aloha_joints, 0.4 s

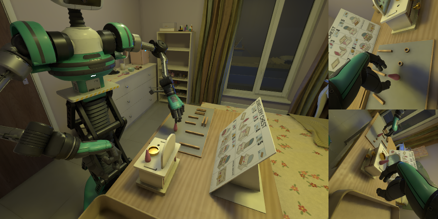R joints 26 52 -27 93 96 -67 -91, 489 -239 182, 39 12 -91, -11 99 9, 24, tips 15 27 125, 23 66 125, 6 66 125, -10 41 66, -21 39 59. L joints 40 77 -75 121 31 -37 36, 393 257 98, 7 13 -99, -87 49 0, 36, tips 15 -22 124, 24 -73 126, 6 -72 125, -10 -40 66, -22 -39 60. Torso joints 398. Base. Camera 840 -406 575, -55 69 -46, 78 62 -1
[0.705, 1.346, -1.315, 2.109, 0.539, -0.642, 0.628, 0.37, 0.015, -0.022, 0.124, 0.024, -0.073, 0.126, 0.006, -0.072, 0.125, -0.010, -0.040, 0.066, -0.022, -0.039, 0.060, 0.456, 0.914, -0.465, 1.619, 1.672, -1.171, -1.595, 0.25, 0.015, 0.027, 0.125, 0.023, 0.066, 0.125, 0.006, 0.066, 0.125, -0.010, 0.041, 0.066, -0.021, 0.039, 0.059, 0.398, 0.000, 0.000, 0.000]

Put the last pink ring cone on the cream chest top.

[0.670, 1.313, -1.320, 2.066, 0.465, -0.617, 0.666, 0.38, 0.015, -0.022, 0.125, 0.024, -0.073, 0.126, 0.006, -0.072, 0.125, -0.010, -0.040, 0.065, -0.021, -0.039, 0.060, 0.457, 0.914, -0.465, 1.618, 1.671, -1.171, -1.595, 0.26, 0.015, 0.027, 0.124, 0.023, 0.066, 0.125, 0.006, 0.066, 0.125, -0.010, 0.041, 0.066, -0.021, 0.039, 0.059, 0.398, 0.000, 0.000, 0.000]
